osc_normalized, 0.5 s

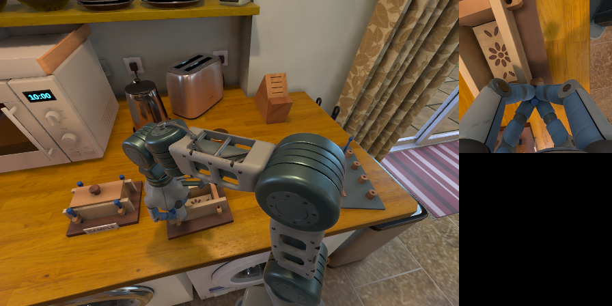R 224 443 100, 0 0 -100, -92 38 0, 8, tips 0 -13 157, 12 0 157, 0 13 157, -15 0 157. Base. Head 21 45. Camera 16 192 624, 66 25 -71, 36 -93 0

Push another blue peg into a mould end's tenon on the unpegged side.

[0.004, 0.004, -0.014, 0.000, 0.000, 0.000, 1.00, 0.000, 0.013, -0.013, 0.000, 0.000, 0.000, 0.000, 0.000, 0.000, -0.005, -0.006, 0.005, 0.000, 0.000, 0.000, 0.000, 0.000]
